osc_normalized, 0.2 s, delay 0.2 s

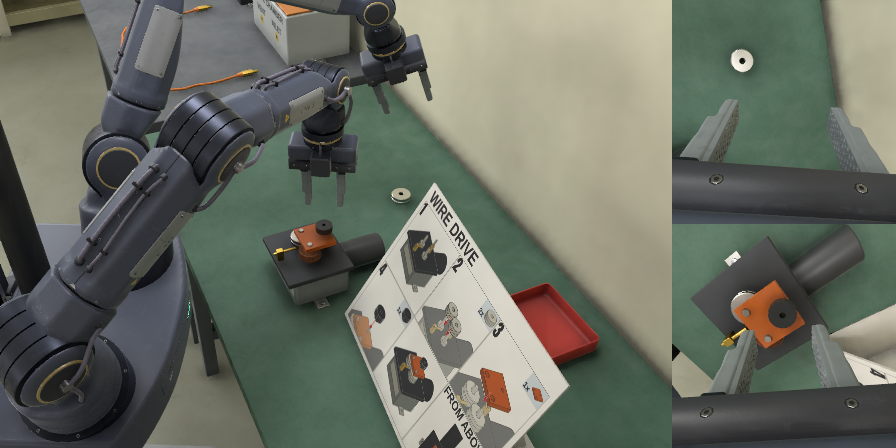R 399 230 185, 0 0 -100, 100 -8 0, 44. L 545 441 254, 31 15 -94, 94 8 32, 72. Base. Camera 461 -808 1023, -3 76 -65, 100 4 0

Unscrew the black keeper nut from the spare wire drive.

[-0.006, 0.000, -0.124, 0.000, 0.000, 0.000, 0.27, 0.000, 0.000, 0.000, 0.000, 0.000, 0.000, -0.31, 0.000, 0.000, 0.000]
